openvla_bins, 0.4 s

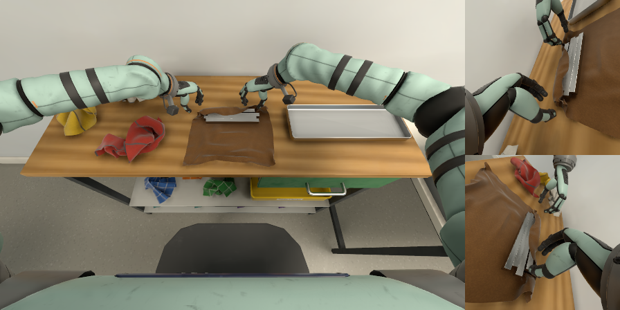R 66 -169 599, -3 42 91, -95 -30 11, 32, tips 12 17 105, 18 62 105, 4 62 105. L -126 -161 594, 1 40 91, -65 69 -30, 29, tips 13 -19 104, 18 -60 106, 3 -60 105. Base. Head 0 55. Camera 1354, 0 -47 -88

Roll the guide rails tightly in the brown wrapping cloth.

96 130 129 121 117 102 104 128 127 128 128 128 128 128 128 128 130 128 130 120 107 85 89 128 128 128 128 129 128 128 128 128 128 128 128 128 128
